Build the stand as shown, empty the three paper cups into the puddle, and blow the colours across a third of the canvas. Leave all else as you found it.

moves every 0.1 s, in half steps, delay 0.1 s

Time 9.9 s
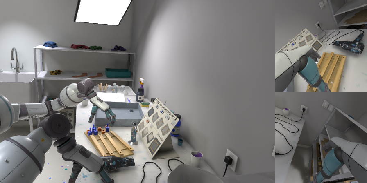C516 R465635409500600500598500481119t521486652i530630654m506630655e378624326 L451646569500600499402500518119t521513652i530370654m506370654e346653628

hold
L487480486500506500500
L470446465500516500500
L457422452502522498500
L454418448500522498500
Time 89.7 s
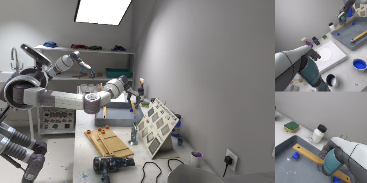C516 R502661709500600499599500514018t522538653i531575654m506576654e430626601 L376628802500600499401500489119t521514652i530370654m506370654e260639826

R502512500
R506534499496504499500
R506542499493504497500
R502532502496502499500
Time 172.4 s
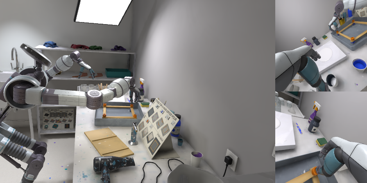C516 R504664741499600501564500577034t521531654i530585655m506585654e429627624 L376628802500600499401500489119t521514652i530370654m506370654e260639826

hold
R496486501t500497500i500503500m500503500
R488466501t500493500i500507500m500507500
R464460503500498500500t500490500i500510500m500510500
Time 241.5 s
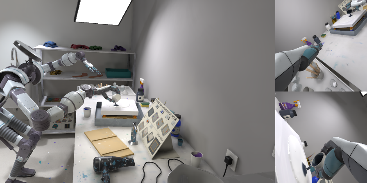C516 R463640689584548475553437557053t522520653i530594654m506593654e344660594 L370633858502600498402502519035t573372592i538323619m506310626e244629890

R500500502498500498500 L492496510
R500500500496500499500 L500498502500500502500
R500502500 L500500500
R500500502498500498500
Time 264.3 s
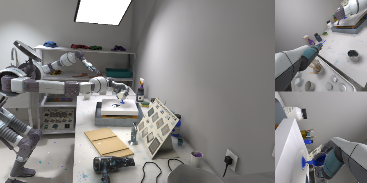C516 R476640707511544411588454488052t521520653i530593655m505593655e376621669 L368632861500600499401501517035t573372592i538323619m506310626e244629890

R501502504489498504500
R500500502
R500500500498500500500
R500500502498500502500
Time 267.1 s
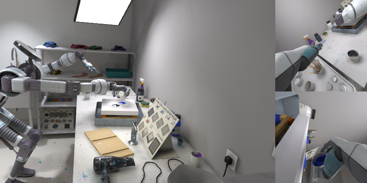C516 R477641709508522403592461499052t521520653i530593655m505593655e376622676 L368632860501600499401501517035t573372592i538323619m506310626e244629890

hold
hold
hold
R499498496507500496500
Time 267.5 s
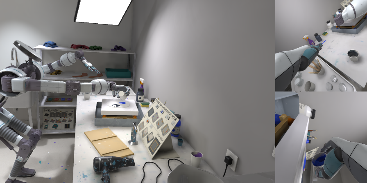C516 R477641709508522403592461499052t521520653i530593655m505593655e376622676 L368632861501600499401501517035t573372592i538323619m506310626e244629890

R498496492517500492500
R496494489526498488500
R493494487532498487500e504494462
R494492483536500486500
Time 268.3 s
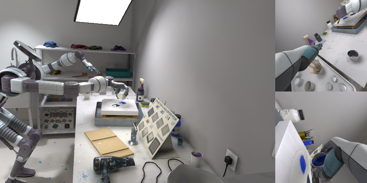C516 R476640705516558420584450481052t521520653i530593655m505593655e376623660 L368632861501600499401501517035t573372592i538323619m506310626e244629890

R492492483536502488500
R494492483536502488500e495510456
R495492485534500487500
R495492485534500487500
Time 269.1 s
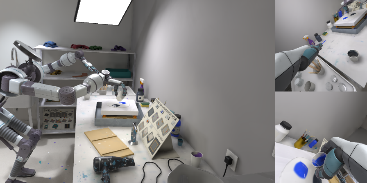C516 R474637700530586460575452454052t521520653i530593655m505593655e373632641 L368632860501600499401501517035t573372592i538323619m506310626e244629890

R484496493534500489500e487526458
R462496512535494491500e486534460
R435502532532490495500e484542464
R415502544530488496500e484544473
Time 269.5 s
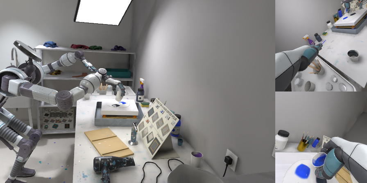C516 R468637702538591484572460444052t521520653i530593655m505593655e370639633 L368632860501600499401501517035t573372592i538323619m506310626e244629890

R407504552528486498500e483548479
R405504555528486498500e485546487
R407506554529488500500e486548493
R407508554529486500500e485548497
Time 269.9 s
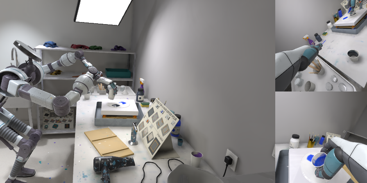C516 R451637712541591504576468444052t521520653i530593655m505593655e368646629 L368632861501600499401501517035t573372592i538323619m506310626e244629890

R406508557528486498500e486550501
R405506555528486498500e485552505
R406506557528486498500t502505499i499497499e484554512
R408506556528486498500e482554514
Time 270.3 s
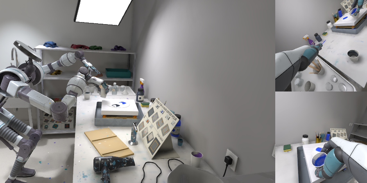C516 R431638725542587528581478446052t521520653i530593655m505593655e364657629 L368632860500600499401501517035t573372592i538323619m506310626e244629890

R408510556529486500500e481556518
R408510556529484500500e480556521
R406510557528484498500e478558523
R408510556528486498500t499504500i500496500e477558525
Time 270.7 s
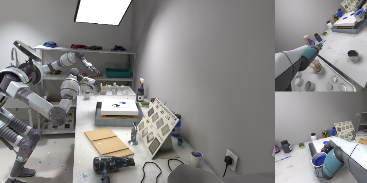C516 R408640739539576552587489452052t523521653i530593654m505593655e359672633 L368632861500600499401501517035t573372592i538323619m506310626e244629890

R411512555528486498500e472560524
R422518547530484498500e464566512
R434532538530486498500e453572498
R449558531518490498500e447570493
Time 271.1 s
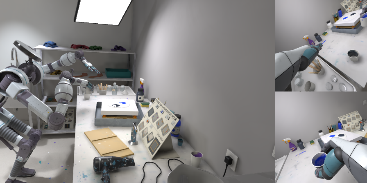C516 R391641750534564569591496459052t522520653i530593654m505592655e354682636 L368632861501600499401501517035t573372592i538323619m506310626e244629890

R459584527e447562491
R475602517e444556477
R489606508502500502500e439552462
R498600500e442544459
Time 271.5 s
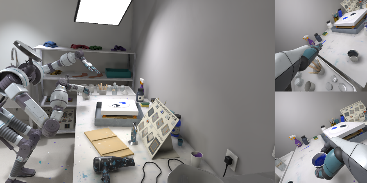C516 R382657756532558575593498462052t522520653i530593655m505592655e343696633 L368632861501600499401501517035t573372592i538323619m506310626e244629890

R500586498500500500500e450532466
R500554500e469520480
R500524500e486508491
hold
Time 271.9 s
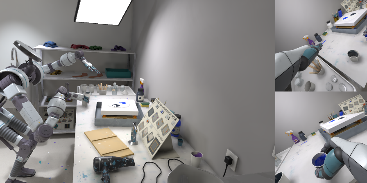C516 R382676756532557575593498462052t522520653i530593655m505592655e332704626 L368632860501600499401501517035t573372592i538323619m506310626e244629890

hold
hold
hold
hold
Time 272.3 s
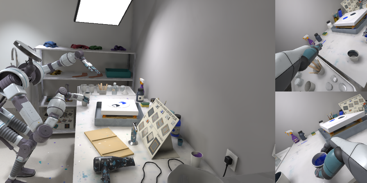C516 R382676756532558575593498462052t522520653i530593655m505592655e332703626 L368632861501600499401501517035t573372592i538323619m506310626e244629890

hold
hold
hold
hold
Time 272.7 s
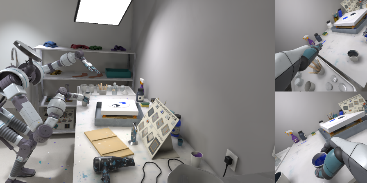C516 R382676756532558575593498462052t522520653i530593655m505592655e332703626 L368632861501600499401501517035t573372592i538323619m506310626e244629890

hold
Rt500502500i500499500
Rt501500500i500499500m500499500
Rt500499500i500501500m500501500
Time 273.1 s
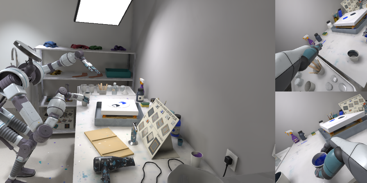C516 R382676756532558575593498462052t522520653i530593655m505592655e332703626 L368632861501600499401501517035t573372592i538323619m506310626e244629890

hold
Rt500499500i500502500m500502500
Rt500499500m500502500
Rt500495500i500505500m500505500
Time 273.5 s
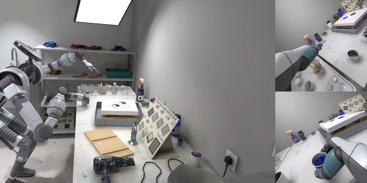C516 R382676756532558575593498462055t522518653i530595655m505594655e332703626 L368632861501600499401501517035t573372592i538323619m506310626e244629890

Rt499492500i500509500m500510500
Rt499490500i500511500m500512500
Rt500494500
Rt500498500
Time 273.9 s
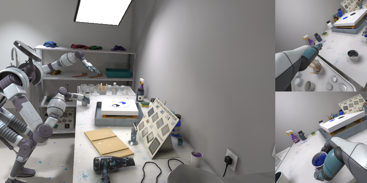C516 R382676756532558575593498462071t521511653i530603655m505603655e332703626 L368632860501600499401501517035t573372592i538323619m506310626e244629890

hold
R499492496
R496476489
R492456479e515482495
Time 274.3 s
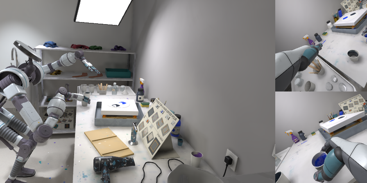C516 R382675755532558575593498462077t521509653i530606655m505607655e333703626 L368632861501600499401501517035t573372592i538323619m506310626e244629890

R488442472e523474493
R502434461e527466482
R525436446498500500500e523458464
R547442433e516448448
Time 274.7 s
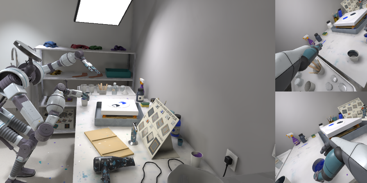C516 R381664750532557575593498462077t521509653i530606655m505607655e336698624 L368632861501600499401501517035t573372592i538323619m506310626e244629890

R558446427498502500500e510448439
R564448425498502502500e505450438
R566450425498500502500e501450438
R563452421496500501500e495452436
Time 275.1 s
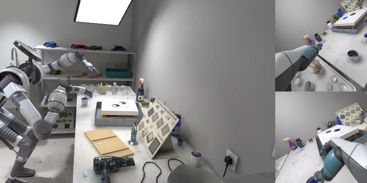C516 R393652734532559574592499462077t521509653i530606655m505607655e339688612 L368632860501600499401501517035t573372592i538323619m506310626e244629890

R558456416e486454435
R553460411498502500500e478456433
R548464406e469460431
R543468401498502500500e463460430
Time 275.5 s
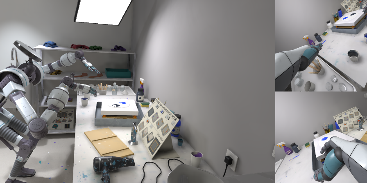C516 R407641714531561573592499461077t521509653i530606655m505607655e335675594 L368632861501600499401501517035t573372592i538323619m506310626e244629890

R538476398e455462430
R532480397498502500500e448464429
R527484394498502500500e443464430
R525488393498502500500e437464433
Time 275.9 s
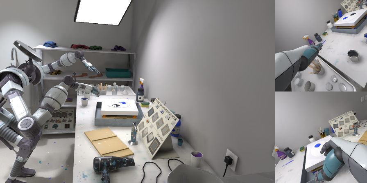C516 R414636692531562572592499461077t521509653i530606655m505607655e324667578 L368632860501600499401501517035t573372592i538323619m506310626e244629890

R522488391498502500500e434464436
R522488391498502500500e434460440
R520488392498500500500
R518490392496502501500
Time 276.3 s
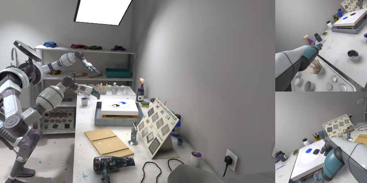C516 R419634669532563571592499460077t521509653i530606655m505607655e310659565 L368632860501600499401501517035t573372592i538323619m506310626e244629890

R514490391
R508490392498502502500
R502490391e427438454
R495490391496502501500
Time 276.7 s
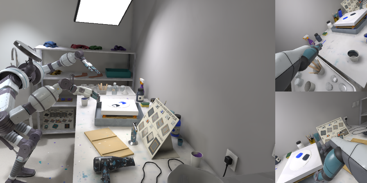C516 R422631645531565569591499459077t521509653i530606655m505607655e295648555 L368632861501600499401501517035t573372592i538323619m506310626e244629890

R488490394496502501500
R484492411
R486494442
R491498465498500500500e456416485
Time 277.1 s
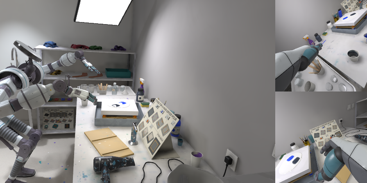C516 R419629624532566568591499459077t521509653i530606655m505607655e279630548 L368632860501600499401501517035t573372592i538323619m506310626e244629890

R493500475e454380487
R491496475e454362495
R488494474498502502500e464392502
R490498473
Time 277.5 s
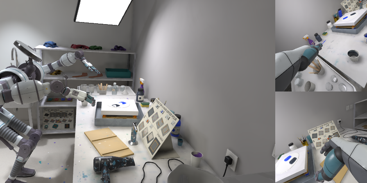C516 R417629619531567567591499459077t521509653i530606655m505607655e270606547 L368632861501600499401501517035t573372592i538323619m506310626e244629890

R492500473
R485498456
R467494429498500500500
R449490411496502501500
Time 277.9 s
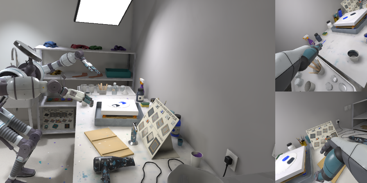C516 R414629611531568567591500458077t521509653i530606655m505607655e262593548 L368632860500600499401501517035t573372592i538323619m506310626e244629890

R438490407
R434494412496500503500
R431496416496500503500
R426496421496500503500
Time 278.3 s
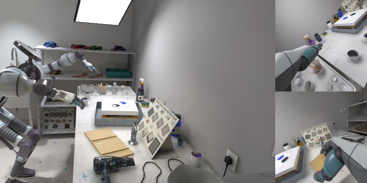C516 R401627591532569565590499457077t521509653i530606655m505607655e244585551 L368632861501600499401501517035t573372592i538323619m506310626e244629890

R421494425496500503500
R427494436496500503500
R442496449
R464500467
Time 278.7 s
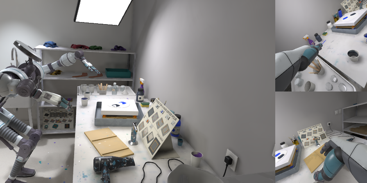C516 R386626577532570564590499456077t521509653i530606655m505607655e231585553 L368632860501600499401501517035t573372592i538323619m506310626e244629890

R487502486498500502500
hold
hold
hold
